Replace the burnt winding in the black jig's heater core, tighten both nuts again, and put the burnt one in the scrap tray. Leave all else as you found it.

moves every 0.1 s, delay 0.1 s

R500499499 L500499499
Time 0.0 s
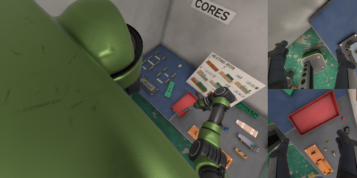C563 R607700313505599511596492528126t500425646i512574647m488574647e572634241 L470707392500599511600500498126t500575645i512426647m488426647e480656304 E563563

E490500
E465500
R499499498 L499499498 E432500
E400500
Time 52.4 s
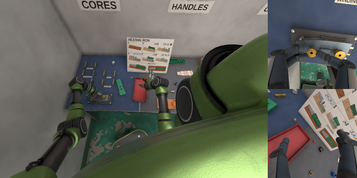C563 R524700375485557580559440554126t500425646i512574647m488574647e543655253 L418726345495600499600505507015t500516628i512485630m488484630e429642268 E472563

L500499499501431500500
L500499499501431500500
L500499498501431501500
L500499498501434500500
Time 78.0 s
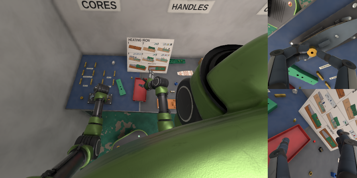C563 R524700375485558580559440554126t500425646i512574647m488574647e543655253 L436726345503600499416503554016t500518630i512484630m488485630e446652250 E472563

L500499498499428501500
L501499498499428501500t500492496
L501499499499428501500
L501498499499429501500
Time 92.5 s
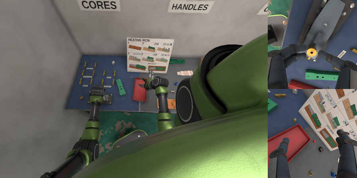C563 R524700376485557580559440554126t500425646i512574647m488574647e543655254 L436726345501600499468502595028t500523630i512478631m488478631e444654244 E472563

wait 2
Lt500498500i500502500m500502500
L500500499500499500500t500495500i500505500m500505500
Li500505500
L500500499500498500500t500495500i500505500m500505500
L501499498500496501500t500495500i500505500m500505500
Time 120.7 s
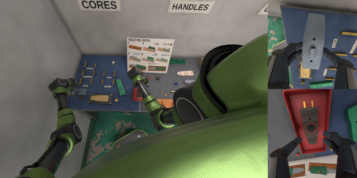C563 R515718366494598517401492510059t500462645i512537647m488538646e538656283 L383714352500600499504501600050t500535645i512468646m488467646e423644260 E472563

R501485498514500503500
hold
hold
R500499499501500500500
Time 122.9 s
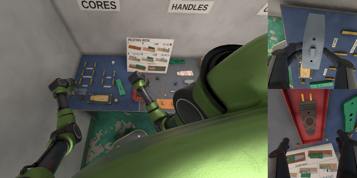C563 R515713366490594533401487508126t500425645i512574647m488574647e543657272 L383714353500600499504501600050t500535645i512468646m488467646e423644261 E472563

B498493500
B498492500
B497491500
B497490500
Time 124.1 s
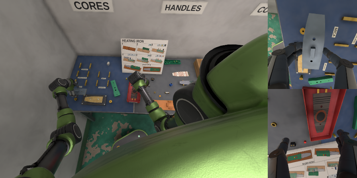C563 R515713366490594533401487508126t500425645i512574647m488574647e543657272 L383715353500600499504501600050t500535645i512468646m488467646e423644261 E472563

B498493500
B498494500
B498495500
B499495500
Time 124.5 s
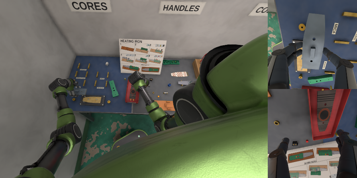C563 R515713366490594533401487508126t500425645i512574647m488574647e543657272 L383714353500600499504501600050t500535645i512468646m488467646e423644260 E472563

B499496500
hold
hold
B500499500
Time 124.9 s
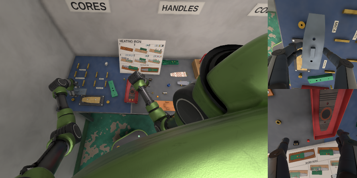C563 R515713366490594533401487508126t500425645i512574647m488574647e542657272 L383714353500600499504501600050t500535645i512468646m488467646e423644260 E472563

B500498500
B499497500
B499496500
B498494500
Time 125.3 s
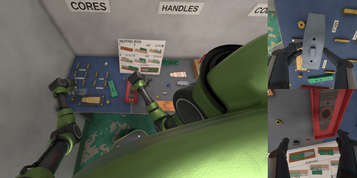C563 R515713366490594533401487508126t500425645i512574647m488574647e543657272 L383715353500600499504501600050t500535645i512468646m488467646e424644261 E472563

B498493500
B497492500
B498491500
B498490500
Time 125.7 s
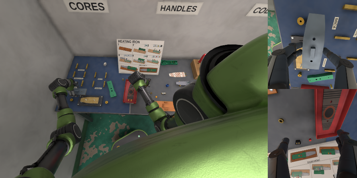C563 R515713366490594533401487508126t500425645i512574647m488574647e543657272 L383714353500600499504501600050t500535645i512468646m488467646e423644261 E472563

B497490500
B497490500
B497490500
B497490500
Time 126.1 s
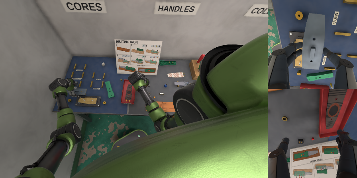C563 R515713366490594533401487508126t500425645i512574647m488574647e543657272 L383715353500600499504501600050t500535645i512468646m488467646e423644260 E472563

B497490500
B497490500
B498491500
B498492500
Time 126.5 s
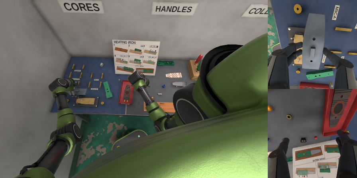C563 R515713366490594533401487508126t500425645i512574647m488574647e543657272 L383714353500600499504501600050t500535645i512468646m488467646e423644261 E472563

B498493500
B498493500
B498494500
B499496500
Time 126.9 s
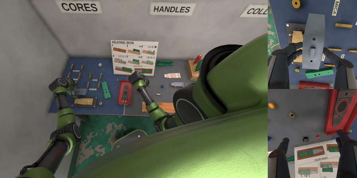C563 R515713366490594533401487508126t500425645i512574647m488574647e543657272 L383715353500600499504501600050t500535645i512468646m488467646e423644261 E472563

B499497499
hold
B499498500
B498493500
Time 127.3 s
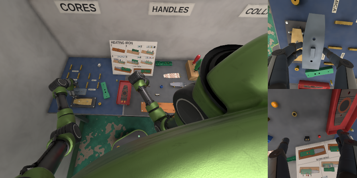C563 R515713366490594533401487508126t500425645i512574647m488574647e543657272 L383715353500600499504501600050t500535645i512468646m488467646e423644261 E472563

B497488500
B497489500
hold
hold
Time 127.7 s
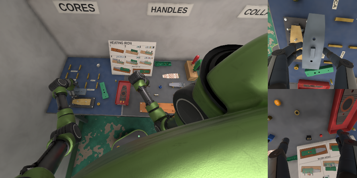C563 R515713366490594533401487508126t500425645i512574647m488574647e543657272 L383715353500600499504501600050t500535645i512468646m488467646e423644261 E472563

hold
hold
hold
hold
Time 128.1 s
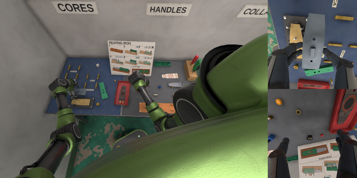C563 R515713366490594533401487508126t500425645i512574647m488574647e543657272 L383715353500600499504501600050t500535645i512468646m488467646e423644261 E472563

hold
hold
hold
R504497501503508504500t500505500i500495500m500495500
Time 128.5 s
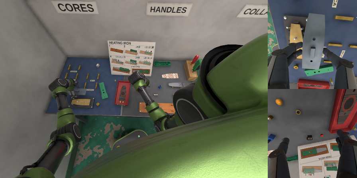C563 R515713366490594533401487508126t500425645i512574647m488574647e542657272 L383714353500600499504501600050t500535645i512468646m488467646e423644260 E472563

R510494503506517509500t500512500i500488500m500488500
R518491505510529515500t500512500
R524489506512536520500t500511499i500490499m500489499
R527488508514541524500t500511500i500490500m500489500
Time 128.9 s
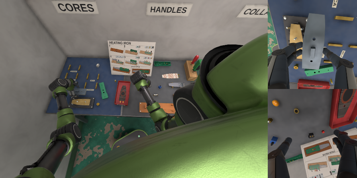C563 R518711367488591540405478523112t500435646i512564647m488564647e544657270 L383715353500600499504501600050t500535645i512468646m488467646e423644261 E472563

R528488508515542526500t500512500i500489500m500489500
R528488509516542528500t500512500i500488500m500488500
R528490509516541529500t500512498i500489500m500489499
R529492509516540530500t500512493i500489495m500488494
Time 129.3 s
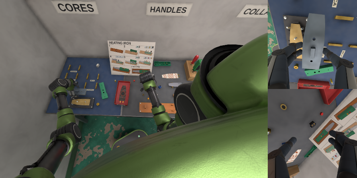C563 R526707371488578561436447556086t500448646i512552647m488551647e545657263 L383714353500600499504501600050t500535645i512468646m488467646e423644261 E472563

R529493509515539532500t500513487i500488490m500488488
R530495509513538533500t500505493i500492491m500494493
R530496511510538535500t500504493i500496493m500496493
R531498512507537536500t500501500i500501500m500500499
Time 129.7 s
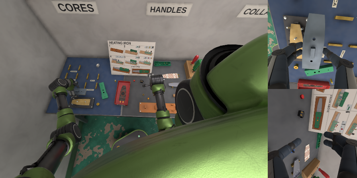C563 R536705375494563578490422562057t500463636i512537639m488536638e544656256 L383714353500600499504501600050t500535645i512468646m488467646e423644261 E472563

R532500512504536537500t500504499i500498501m500497499
R532502512503535538500t500501500i500499500m500499500
R532504512503535539500t500503498i500496498m500497499
R532505512503535539500t500505498i500495498m500496499
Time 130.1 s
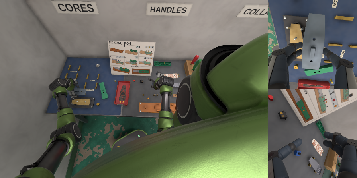C563 R547704380504557582548427549053t500465635i512536638m488535636e541656257 L383715353500600499504501600050t500535645i512468646m488467646e423644261 E472563

R532506512504535539500t500506498i500496498
R532506512505534539500t500498500i500502500m500501500
R531506513505534539500t500499499i500501499m500501499
R531506513503535539500t500495500i500502498m500503498
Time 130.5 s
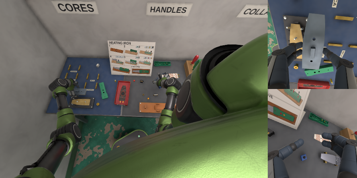C563 R558707384511557581589459517045t500470633i512532636m488532635e539656261 L383714353500600499504501600050t500535645i512468646m488467646e423644261 E472563

R531506513499535538500i500501498
R531505514493535537500
R529504515486535535500
R527503518480534533500
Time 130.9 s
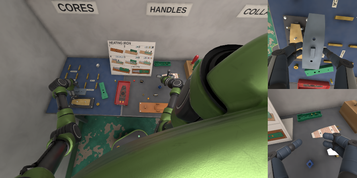C563 R569709389517564575597502477052t500465632i512534634m488534633e540657266 L383714353500600499504501600050t500535645i512468646m488467646e423644261 E472563

R525503520476534530500
R524505521473534528500
R524506522471536525500
R525511523471538523500
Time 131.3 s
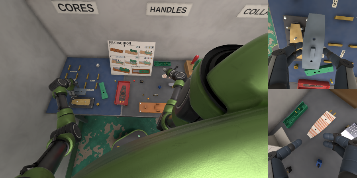C563 R578711395514586549575523438053t500465633i512534634m488535633e546657279 L383714353500600499504501600050t500535645i512468646m488467646e423644261 E472563

R526517524472540520500
R527526524475543516500
R526532523478543512500
R518529516486532507500
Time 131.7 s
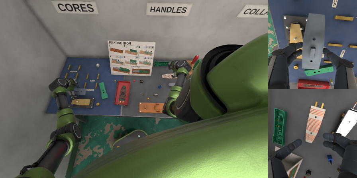C563 R587718402504599513533511406053t500465633i512534634m488535633e555652300 L383714353500600499504501600050t500535645i512468646m488467646e423644260 E472563

R509521508493518503500
R502511501
hold
hold
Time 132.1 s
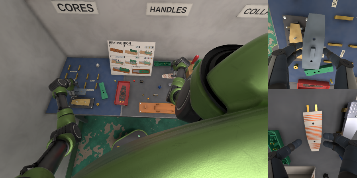C564 R591727406500600499505499400053t500465633i512534634m488535633e560646312 L383714352500600498504501600050t500535645i512468646m488467646e423644260 E472563

R500499498500500500500
hold
hold
R500499499
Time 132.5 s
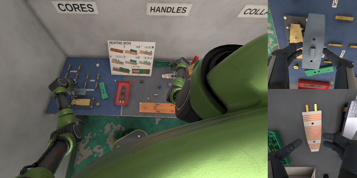C563 R591727406500600499505499400053t500465633i512534634m488535633e560646312 L383714352500600499504501600050t500535645i512468646m488467646e423644260 E472563

hold
hold
hold
hold
R499498499
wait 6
R499504497
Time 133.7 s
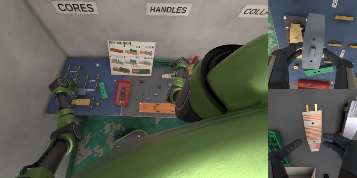C563 R591727406500600499505499400053t500465633i512534634m488535633e560646312 L383714352500600499504501600050t500535645i512468646m488467646e423644260 E472563

R499510496
R498516495
R499519495
R499519496
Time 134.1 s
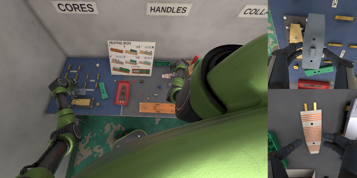C563 R591731405500600499505499400053t500465633i512534634m488535633e560646313 L383714352500600499504501600050t500535645i512468646m488467646e423644260 E472563

R499517497
R499513498
R500508498
R500504498
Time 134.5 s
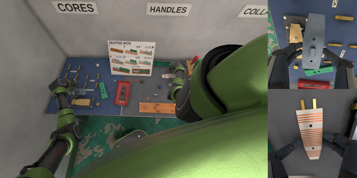C563 R590737405500600499505499400053t500465633i512534634m488535633e561644315 L383714352500600499504501600050t500535645i512468646m488467646e423644260 E472563

hold
hold
hold
R500501498t500505497i500495497m500495497
hold
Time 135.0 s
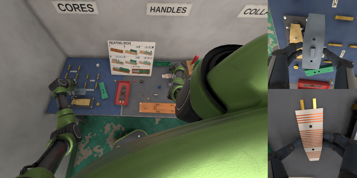C563 R591737405500600499505499400053t500465632i512534634m488534633e561644315 L383714352500600499504501600050t500535645i512468646m488467646e423644260 E472563

Rm500495498
Rt500498500i500502500m500496499
Rm500495500
Rt500503499i500500499m500498499
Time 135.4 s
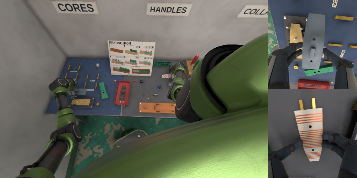C563 R591738405500600499505499400046t500468630i512531631m488529631e561644316 L383714352500600499504501600050t500535645i512468646m488467646e423644260 E472563

Rt500508498i500496498m500497499
hold
R499500499t500507498i500496499m500496499
R499501499i500496499m500494498
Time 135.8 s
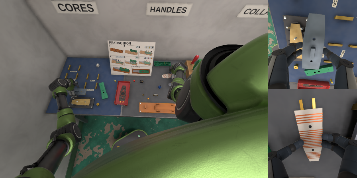C563 R591738405500600499505499400043t500470629i512530630m488530631e561644316 L383714352500600499504501600050t500535645i512468646m488467646e423644260 E472563

Rt500507498i500495499m500493498
R500502498t500508497
R500502498
hold
R500501498
R499499498
R499496498
